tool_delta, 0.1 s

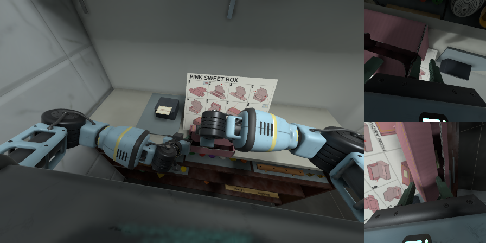R 102 462 330, 8 88 48, -14 48 -86, 53. L 13 507 350, 35 54 77, -93 11 35, 21. Base. Head 9 49. Camera 1419, 0 75 66, 100 0 0

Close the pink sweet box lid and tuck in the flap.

R500497506503501500499 L508500504500503501501 B500500500
